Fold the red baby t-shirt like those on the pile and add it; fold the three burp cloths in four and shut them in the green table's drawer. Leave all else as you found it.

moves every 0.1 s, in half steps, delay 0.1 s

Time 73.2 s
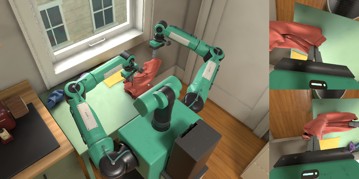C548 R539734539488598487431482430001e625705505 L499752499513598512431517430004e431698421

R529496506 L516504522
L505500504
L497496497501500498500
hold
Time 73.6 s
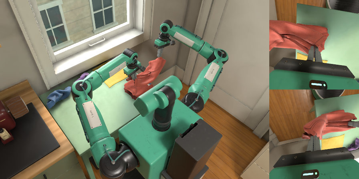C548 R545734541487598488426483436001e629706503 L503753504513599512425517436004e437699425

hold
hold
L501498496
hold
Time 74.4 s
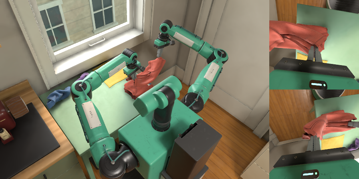C548 R545733540487599488426483435001e629706503 L503753504513598512426518436004e437699425

hold
hold
hold
R500498497
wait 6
R498510496 L498510496499502502500
R497520495e505502497 L498520496
R497524495e505502497 L498526496499500502500
R497520495e505502497 L498524496497500503500
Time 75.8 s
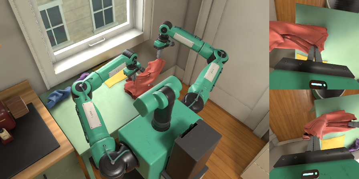C548 R545736540487599488426483435001e630707502 L503756504513599511425517436004e437701425

R497518495500502500500 L498522496
R498516496 L498522496499500504500
R498512496 L497522495499500504500
R498506496 L498522496497502503500
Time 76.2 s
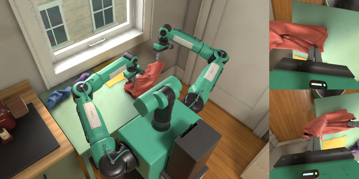C548 R544740540487599489425483436001e630707502 L503760504511599509425515436004e438703426

R497504495 L497522495497502503500
R498504496503500500500 L497520495497500503500
R498504496503500497500 L498520493497500503500
R498504496503500497500 L498520493496500505500
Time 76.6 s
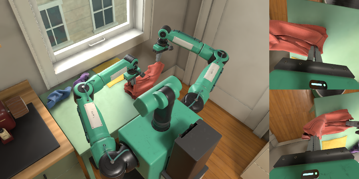C548 R544743539487599489425483436001e631708502 L502766503508599507424511436004e439705426

R498502496504500495500 L497520495496500505500
R498502496504500495500 L494518495496500505500
R498500496504502495500 L494518495496500505500
R500498497504502495500 L495516493496500505500
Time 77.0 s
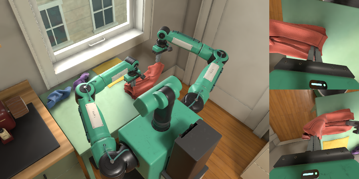C548 R543744539490599491425487435001e630707502 L501771503505600504424507436004e440707427

L498510496
L500502497500500503500
hold
hold
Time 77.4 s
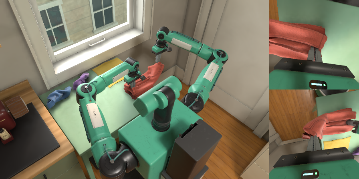C548 R544744539492599493424490436001e629707502 L501773502503600503424504435004e441708428

hold
hold
R498498496
hold
L498502496
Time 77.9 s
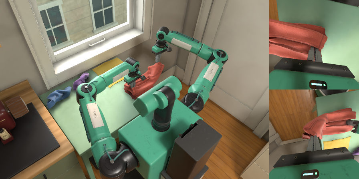C548 R543744539492599493424489436001e629707502 L501773502502600503424504435004e441707428

hold
hold
R489492491503500497500 L500500497
R479486482505500494500
R474482478505500494500 L498498496
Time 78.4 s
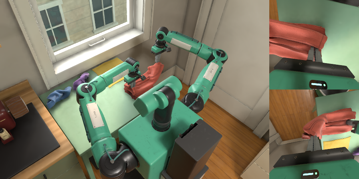C548 R542743538494600494424491436001e629707503 L501773502502600503424504435004e441707428

R479484479505500494500
R482486482505500494500 L500498497
R482486482505500494500 L500498497500500500510
R482488482505500494500 L498498496500500500506
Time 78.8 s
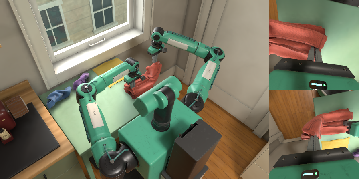C548 R537740534498600498424497436001e624705505 L501773502502600503424504435004e441707428

R483490483505500494500 L495498493500500500515
R486490485504500495500 L494498492
R488490487504500495500 L492498491500500500524
R488492490504500495500 L492498491
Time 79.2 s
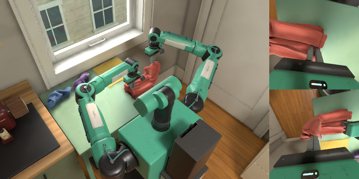C548 R534739531502600501424502436001e621703507 L500773501503600502424504435010e440707427

R489494491504500495500 L492498491500500500520
R491496489 L494494492
R494494489503500497500 L497486495
R494494492504500495500 L497472495
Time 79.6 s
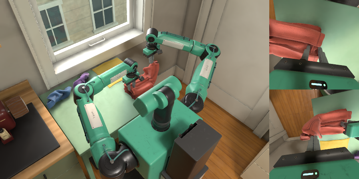C548 R531738530505600503424506436001e618702508 L498772500503600502424503435030e438707426

R494494492 L494460495
R492496491503500497500 L491450492e497470495
R494496492503500497500 L488442490500500500503
R494496492503500497500 L486448488
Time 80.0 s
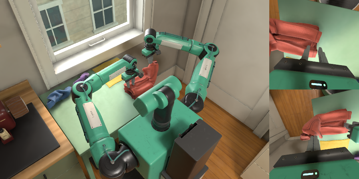C548 R530737528507600506424509436001e616701509 L497764499502600502424503435030e437702425

R494496492504500495500 L485460487
R492496491504500495500 L479476487
R492496491505500497500 L475486486
R492496491505500497500e487488502 L469492484502500501500
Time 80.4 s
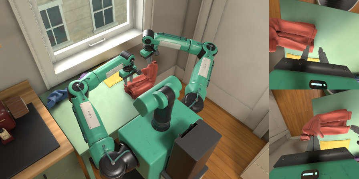C548 R529737527510599508424513436001e613700510 L493756497502600502424503435033e434697423

R491498489504500495500 L465492483502500501503
R489498488504500495500 L456492481502500501500
R491500489505500494500 L450492481503500503500
R491500489505500494500 L445494479505500504500
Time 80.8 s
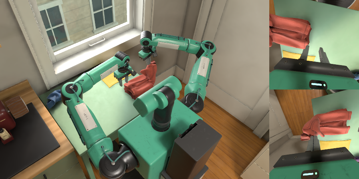C548 R527737525513598512425518436001e611698510 L484755494501600504424504435036e427696418

R489500488505500494500 L440494477503500505500
R489502488505500494500 L432494475503500505500
R489502488505500494500 L429494476505500504504
R489502488507500492500 L422494475505500504500
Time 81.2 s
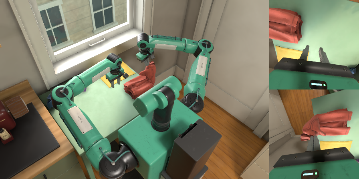C548 R524738524518597515426523437001e607696512 L471754489498600507424503435037e418695411

R488504487507500492500e476480503 L416494472505500507500
R488504487507500492500e475476502 L410496470505500507500
R489502485507500492500e475478502 L407496470505500507500e453494444
R488504487507500492500e472480502 L400496469506500508500e454494440
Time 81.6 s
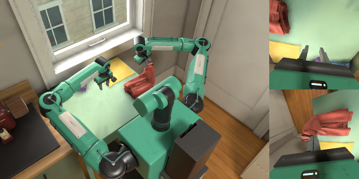C548 R522739521523595520427531439001e602693512 L452754483494599510424502436040e407694400

R488506487507500492500e472480502 L400496469506500508503e456500438
R491504489505500494500e475482502 L416498472506500505500e465504449
R494502492504500495500e480480499 L433498479505500504500
R494502492504500495500e480482499 L443498480503498505500
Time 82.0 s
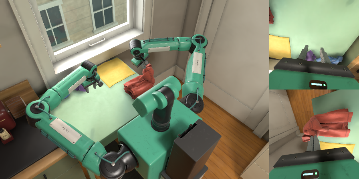C548 R519740519528593524429537440001e597689512 L432753478489598515423501436043e398693387

R494502492504500495500e477482499 L445498481503498505500
R492502491504500495500e477482499 L440496480505500504500
R492502491504500495500e480482499 L440498480505500504500
R494502492504500495500e479488500 L439500479505500504503
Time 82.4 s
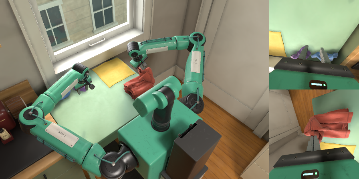C548 R518741518531592526430540441001e594684512 L421753475486598517424501435043e393694379

R495502493504500495500 L445498481503500505500
R497500495 L465498488
L488498495502500501500
hold
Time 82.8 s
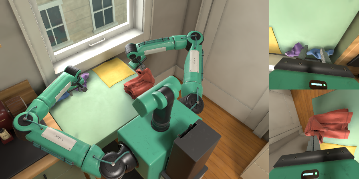C548 R517742517533590528432544442001e590682512 L410753471483597519424500435046e390694372

hold
hold
L501498498
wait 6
R488510487504500495500e467484498
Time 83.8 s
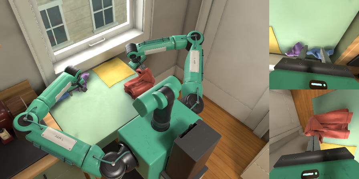C548 R517742517533590528431544442001e590682512 L410753471483597520424500435046e390694372

R477522478509500489500e440470496
R470526474510500488500e429476497
R473526476509500489500e435490499
R479526479509500489500
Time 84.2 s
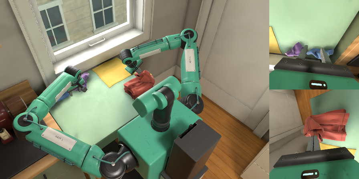C548 R512747513539586533435551444001e581678511 L410753471483597520424500435046e390695372

R480526480508500491500
R482528482508500491500
R483528483509500492500
R483528483509500492500
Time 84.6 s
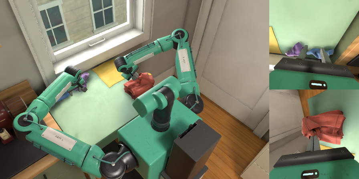C548 R507753509546580538439560448001e569678511 L410753471483597520424500435046e390695372

R483526486507500492500
R488526487507500492500
R489526488507500492500
R491524489505500494500
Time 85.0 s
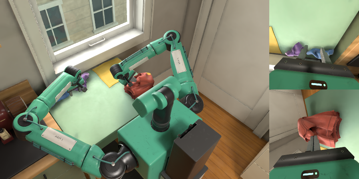C548 R504759506550575543443566451001e558681511 L410753471483597520424500435046e390695372

R492522491504500495500
R494522492504500495500
R495520493504500495500
R498510496
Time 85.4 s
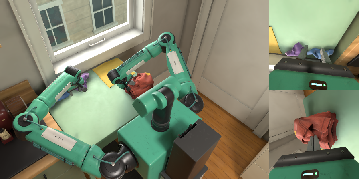C548 R502764505553572545445569453001e551684510 L410753471483597520424500435046e390695371

R501502498
hold
hold
hold
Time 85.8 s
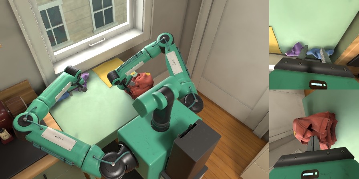C548 R502766505554571545446570454001e550684510 L410753471483597520424500435046e390695371

hold
hold
R501500498
hold
R501498498501500498500
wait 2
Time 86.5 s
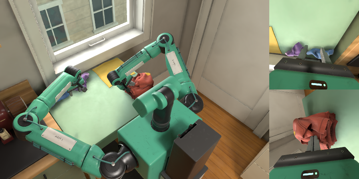C548 R502766505554571546446571454001e550685510 L410753471483597520424500435046e390695371

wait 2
R495500496e490498497
R489500491e481498494
R486500485
R486500485
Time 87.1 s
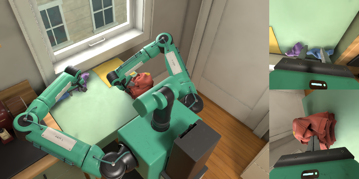C548 R501766504554571546446571454001e548684509 L410753471483597520424500435046e390695371

R488500487
R489498488500500500515
R497494495
R504492501500500500517
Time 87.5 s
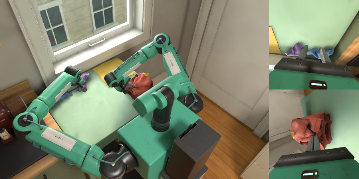C548 R498766501554571546446571454011e544685508 L410753471483597520424500435046e390695372

R509490505
R509488505500500500512
R509488505
R509488505500500503503
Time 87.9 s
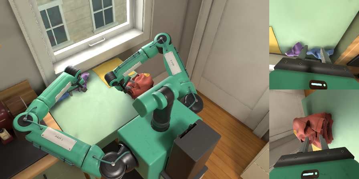C548 R499765502554571546446571454040e546684509 L410753471483597520424500435046e390695371

R504484501494500510500
R500478497487500515504
R498476496484500518500
R498478496483500520503
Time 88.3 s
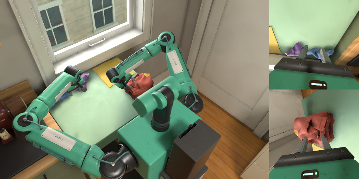C548 R499761503550576542442565451047e552682510 L410753471483597520424500435046e390695371

R498478496483500520500
R498478496483500520503
R498478496483500520500e544498504
R498478496484500518504
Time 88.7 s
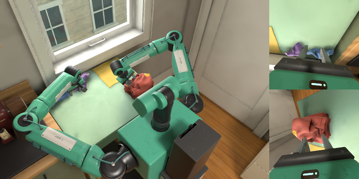C548 R499757502537587532434549443053e563682512 L410753471483597520424500435046e390695371

R497478495484500518500
R497478495485500521503
R498478496485500521500
R498478496484500518500
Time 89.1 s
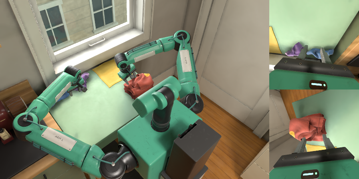C548 R498752501524595520428531438060e573682513 L410753471483597520424500435046e390695371

R498486496
R498496499497500503500
R500498497
hold
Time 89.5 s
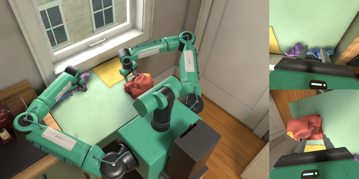C548 R498749501516598514426521436060e579684513 L410753471483597520424500435046e390695371

hold
hold
R496506499507500492496
R493512499513500485492
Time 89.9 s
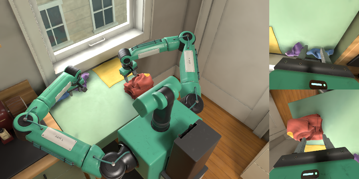C548 R498749501516598514426521436060e579684513 L410753471483597520424500435046e390695372

R491516498516500482500
R491516498516500482496
R491514498514500483500
R493514499514500483496e443490490
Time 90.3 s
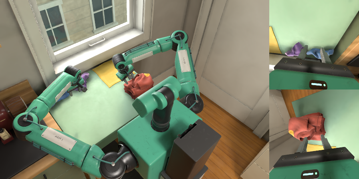C548 R495753501529592525430538440048e568682512 L410753471483597520424500435046e390695372

R493516499516500482500
R491514498516500482496
R491514498516500482500
R493514499516500485496
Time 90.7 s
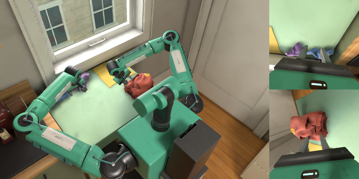C548 R493757501541584535436554445040e556680510 L410753471483597520424500435046e390695372

R494516498514500483500
R494514498513500485500
R496508499509500489500
hold
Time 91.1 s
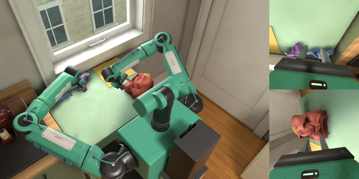C548 R492760501551575543443566451036e545681508 L410753471483597520424500435046e390695371

R501498498
hold
R501498498499500502500
R506498500493500508500
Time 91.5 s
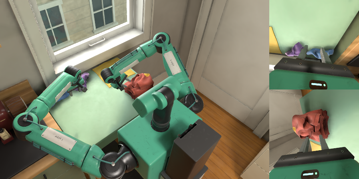C548 R492760501551574543443567452036e543682507 L410753471483597520424500435046e390695371

R511498502488500516500
R515496505486500519500
R515496505484500518497
R511498502484500518500
